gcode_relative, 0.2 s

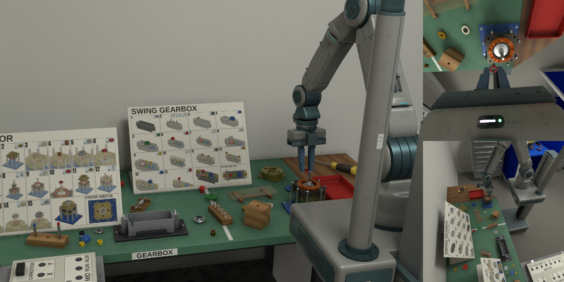R 426 68 164, -17 -1 -99, 5 -100 0, 19. Base. Camera -1018 715 846, 91 -21 -36, -22 -97 2

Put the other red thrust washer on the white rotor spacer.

G91 G1 X14.1 Y-16.3 Z5.2 A0.1 B0.1 C-1.5 S11.7
